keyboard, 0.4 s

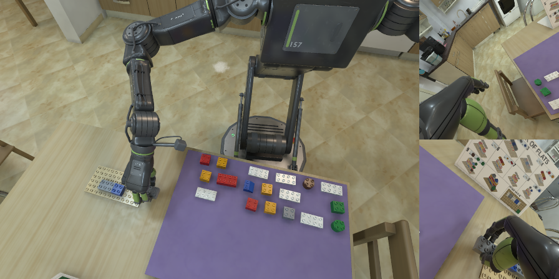R -187 682 250, -1 100 0, -28 -1 -96, 26, tips 15 26 124, 24 66 126, 6 67 125, -10 43 56, -22 41 51. L 547 433 240, 0 100 0, 11 0 99, 96, tips 15 12 123, 21 -106 124, 4 -106 125, -13 -107 122, -28 -104 102. Base. Camera 738, -1 85 53, 100 1 0

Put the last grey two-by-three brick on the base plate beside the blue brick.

R> a59 f8 w2 x15
